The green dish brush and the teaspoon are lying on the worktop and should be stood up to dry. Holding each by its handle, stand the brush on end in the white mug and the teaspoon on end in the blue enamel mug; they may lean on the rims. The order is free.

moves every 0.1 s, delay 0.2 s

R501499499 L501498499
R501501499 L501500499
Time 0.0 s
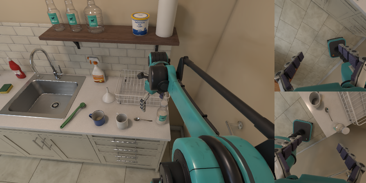C545 R520640367500600500577500564116e525552264 L332641289500600500577500564116e423560234

R501505499e500507502 L501505499e498508501
R501512499e500514502 L501513499e498515501
R501521499e500522502 L501521499e498523501
R501529499e500526503 L501529499e498528502
R501533499e500528503 L501532499e498530502
R501532499e500529503 L501532499e498531502
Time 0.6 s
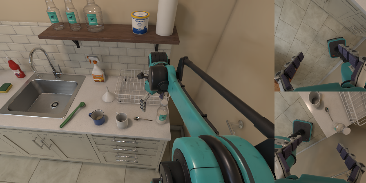C545 R520640367500600500577500564116e525553264 L333642289500600500577500564116e423562234

R501530499e500529502 L500530499e498531501
R501528499e500529502 L501528499e498531501
R500528499e500529502 L501528499e498531501
R500528499e500530502 L501528499e499531501
R500528499e500530501 L501528500e499531501
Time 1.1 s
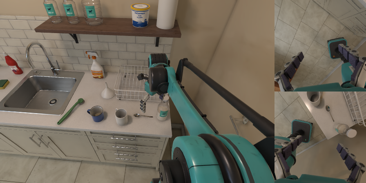C545 R520641367500600500577500564116e525553264 L332643289500600500577500564116e422562234

R501529499e500530502 L501528500e498531501
R501528499e500530502 L501528499e498531501
R501529499e500530502 L501528499e499531501
R501528499e500530501 L500528499e499531501
R501526499e500530501 L500526499e499530501
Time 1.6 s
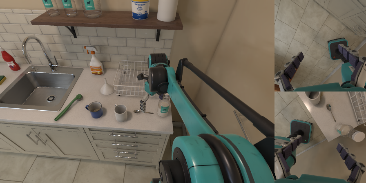C545 R520641367500600500577500564116e525553264 L333643289500600500577500564116e423562234

R501521499e500529499 L500521499e499530500
R501514499e500522500 L501513499e500522500
L501506499
hold
hold
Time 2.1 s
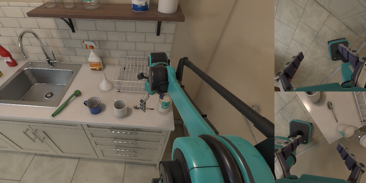C545 R520640367500600500577500564116e525552264 L332641289500600500577500564116e423561234

hold
R500504508501506500460
R500508516501512500460
R499514525502521499460
R499517530503528498500
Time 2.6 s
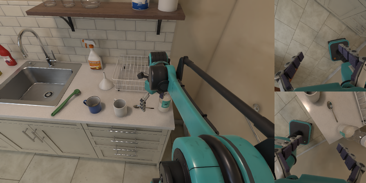C545 R520640369500600500579500561115e525552266 L332641289500600500577500564116e423561234

R499519531504534498460
R500519530505538498460
R500519527505540498460
R500518524505541498463
R500517522504542498500
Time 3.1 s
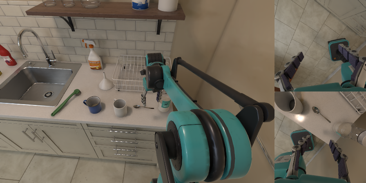C545 R519648380504600504597496522046e524552277 L332641289500600500577500564116e423560233

R500517520505542498500
R501516519505542498500
R501516517505542498500
R501516516505542498500
R500516514504542498500
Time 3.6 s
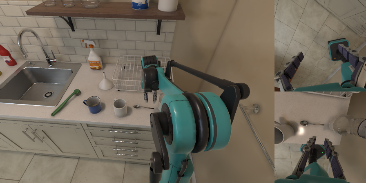C545 R519655388509599506594493468032e523553287 L332641289500600500577500564116e423560233

R501516514504542498500
R501516513504542498500
R501517512505542498500
R501517510505542498500
R501518509505541498500
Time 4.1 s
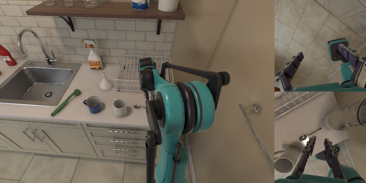C545 R519661393515599505567493426032e522555295 L332641289500600500577500564116e423560233

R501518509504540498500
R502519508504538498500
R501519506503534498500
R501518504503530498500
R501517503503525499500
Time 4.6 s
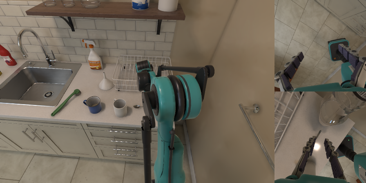C545 R520669397520598501516497401032e520559305 L333641289500600500577500564116e423560233

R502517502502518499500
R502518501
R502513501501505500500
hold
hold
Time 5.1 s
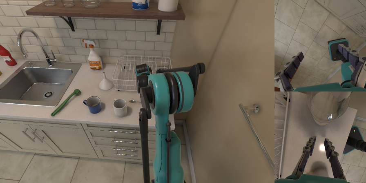C545 R520676399521598498493500400032e519562311 L333641289500600500577500564116e423560233

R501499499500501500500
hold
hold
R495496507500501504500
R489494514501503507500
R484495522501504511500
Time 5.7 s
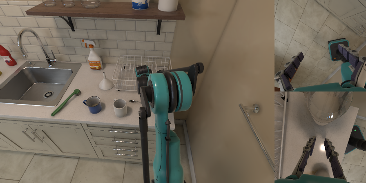C545 R520677399521598498491500400032e519562312 L333641289500600500577500564116e423560233

R482498525502505512500
R483501523502504511500
R487503518502503510500
R491502511
R496501506501501504500
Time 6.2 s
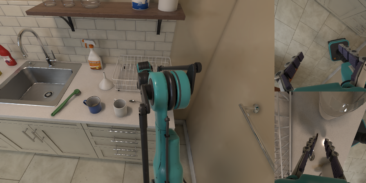C545 R514677407508600499486500401032e520565317 L333641289500600500577500564116e423560233

hold
hold
hold
hold
hold
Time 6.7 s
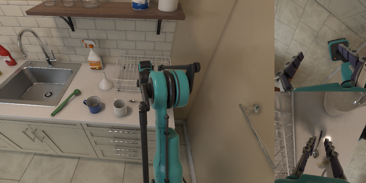C545 R513678409503600500485500401032e520566318 L333641289500600500577500564116e423560233

R500498498
R500497498
hold
R500497498
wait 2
R500499499
R500501499
R500503499500501500500
R500505499
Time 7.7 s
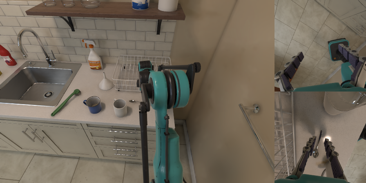C545 R513677409503600500485500401032e520565318 L333641289500600500577500564116e423560233

R500505499
R500506499500501500500
R500506499
R500506499500501500500
R500505499
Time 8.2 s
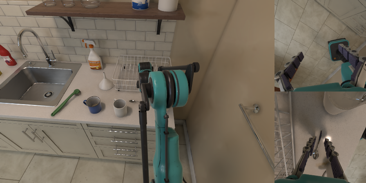C545 R513680409503600500484500401032e520566319 L333641289500600500577500564116e423560233

R500505499
R500505499
R500505499
R500505499
R500505499
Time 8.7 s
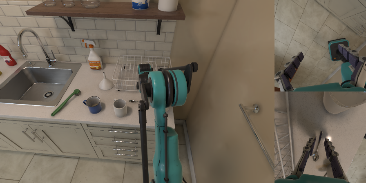C545 R513682409503600499483500401032e520567320 L333641289500600500577500564116e423560233

R501505499
R501505499
R501505499
R500505499
R500498499
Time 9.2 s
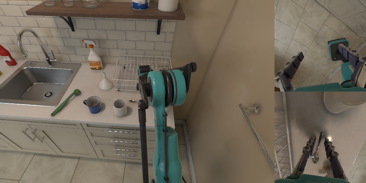C545 R513685409503600499483500401032e519568322 L333641289500600500577500564116e423560233

hold
hold
hold
hold
hold
R501498499500500500468
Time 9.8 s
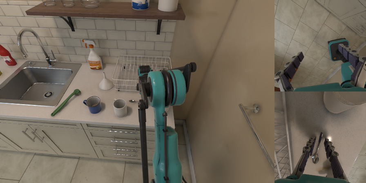C545 R512685409503600499483500401032e519568322 L333641289500600500577500564116e423560233

hold
hold
hold
R500499499
hold
R500498499
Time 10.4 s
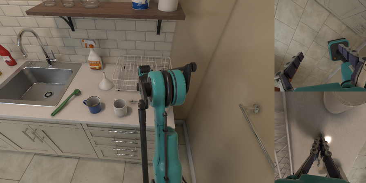C545 R513685409504600499483500401001e519568322 L333641289500600500577500564116e423560233

R499489499
R498476499
R493458498501499497500
R487442498502496493500
R475432498503493487500
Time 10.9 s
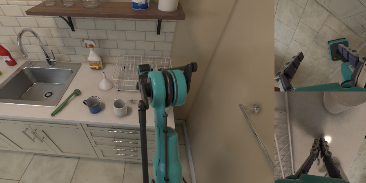C545 R512680409504600499483500401001e519566319 L333641288500600500577500564116e423560233

R465427498505489481500
R452428497506486475500
R443432496507484471500
R434439494508482468500
R428446493508482467500
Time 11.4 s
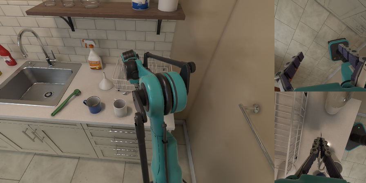C545 R499655409527596506498507400001e512561308 L333641289500600500577500564116e423560233

R422455492508481466500
R418462491508481465500
R416471489509480464500
R416478488509480464500
R420486487508481466500
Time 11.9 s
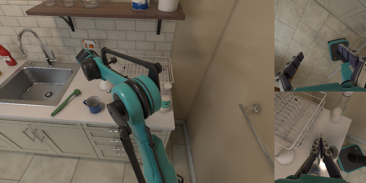C545 R474639407558578524523512403001e500564307 L333641289500600500577500564116e423560233

R427493487508483469500
R439499488507485473500
R450504490506487477500
R463507492504490481500
R475508494503492486500
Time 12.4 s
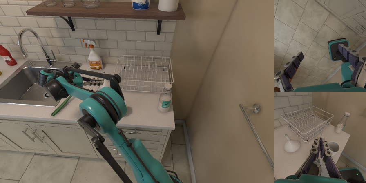C545 R444635402577543548551505414001e476578309 L333641288500600500577500564116e424560233

R485506497502495490500
hold
hold
R501500500
hold
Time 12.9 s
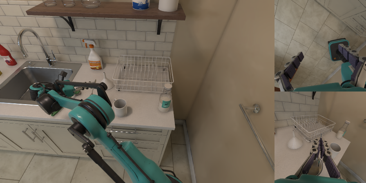C545 R437638401578531554557500418001e469583309 L333641288500600500577500564116e424560233

hold
hold
hold
hold
R503498500
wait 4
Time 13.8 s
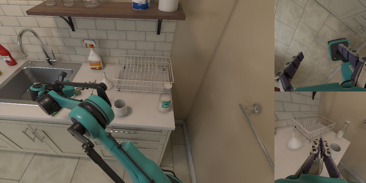C545 R437638401578531554557500418001e469583309 L333641288500600500577500564116e424560233

R500501508
R499505514
R499512515
R500518510
R500523504
R501525501
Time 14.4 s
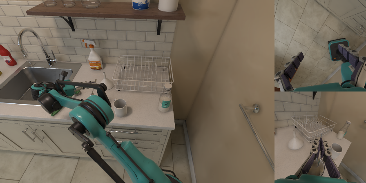C545 R437640405579531554557500418001e468587312 L333641288500600500577500564116e424560233

R501528499
R501531499
R501533499
R502533499
R502530499
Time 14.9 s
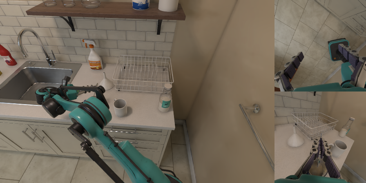C545 R436651405578530554557500418001e465592314 L333641288500600500577500564116e424560233

R502526499
R502520500
R502515500500500501500
R502509500
hold
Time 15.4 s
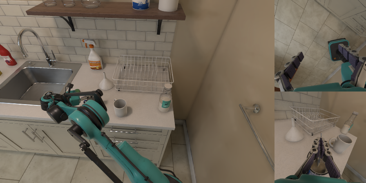C545 R437662405578530554557500418001e463596315 L333641288500600500577500564116e424560233

hold
hold
hold
R502499500500500500530
hold
hold
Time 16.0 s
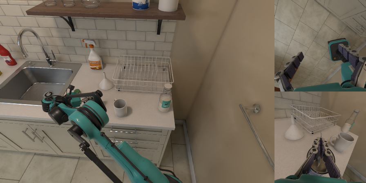C545 R437664405578531554557500418001e462597316 L333641288500600500577500564116e424560233

hold
hold
hold
R497495497
R490489492
R478481485499498501500
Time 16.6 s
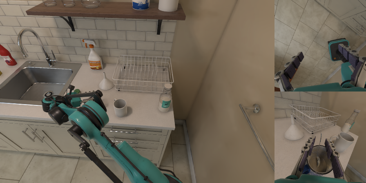C545 R437664405578531554557500418036e462597316 L333641288500600500577500564116e424560233

R466474479498496504500
R452472478495490508500
R438476481491484513500
R428485488489478517500
R421495495487476520500
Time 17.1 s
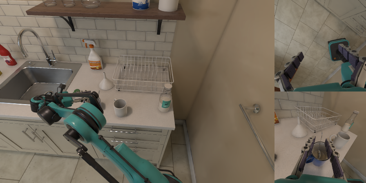C545 R423656399572538559563500422036e461593310 L333641288500600500577500564116e424560233

R419506502487476520500
R421514507488477519500
R428522510490479517500
R438526511492482515500
R450530511493486512500
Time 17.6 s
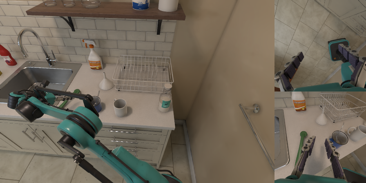C545 R393658399541561567582507443036e459594307 L333641289500600500577500564116e424560233

R464531512495490509500
R477531511497493506500
R488527510
R494520507
R499512504
